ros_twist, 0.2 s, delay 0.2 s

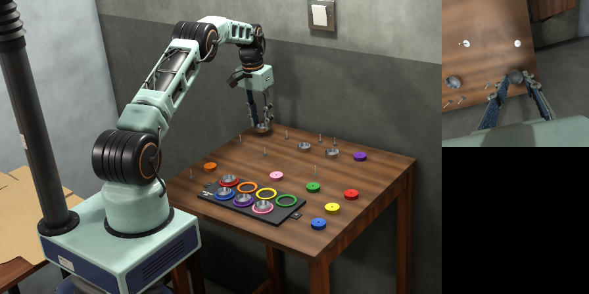R 701 196 44, 8 0 -100, -1 100 0, 39. Base. Camera -661 -924 882, 64 61 -46, 65 -76 -11

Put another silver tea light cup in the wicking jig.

twist: {linear: {x: -0.200, y: -0.121, z: 0.033}, angular: {x: 0.00, y: 0.00, z: 0.00}}
gripper: {position: 0.038}
cmd_vel: {linear: {x: 0.000, y: 0.000}, angular: {z: 0.00}}
